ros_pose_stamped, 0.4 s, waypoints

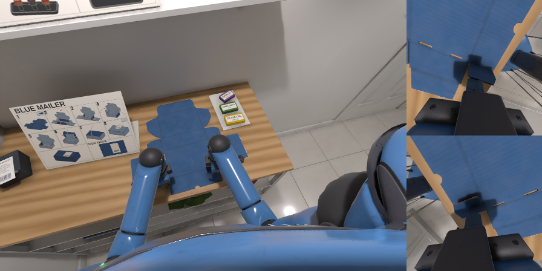R 395 -153 37, 0 0 -100, 98 -19 0, 0. L 395 73 52, 1 -1 -100, -98 -22 0, 0. Base. Camera 89 -17 862, 51 -13 -85, -25 -97 0
right_pose: {position: {x: 0.3952, y: -0.1533, z: 0.0375}, orientation: {x: 0.772, y: 0.635, z: 0.000, w: 0.002}}
right_gripper: {position: 0.0000}
left_pose: {position: {x: 0.3954, y: 0.0729, z: 0.0522}, orientation: {x: 0.781, y: -0.624, z: 0.006, w: 0.003}}
left_gripper: {position: 0.0000}
base: {forward: 0.0000, left: 0.0000, turn_left: 0.000}

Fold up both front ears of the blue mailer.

right_pose: {position: {x: 0.3986, y: -0.1434, z: 0.0119}, orientation: {x: 0.772, y: 0.636, z: 0.000, w: 0.000}}
left_pose: {position: {x: 0.3947, y: 0.0536, z: 0.0339}, orientation: {x: 0.782, y: -0.623, z: -0.003, w: 0.000}}
base: {forward: 0.0002, left: -0.0001, turn_left: 0.000}
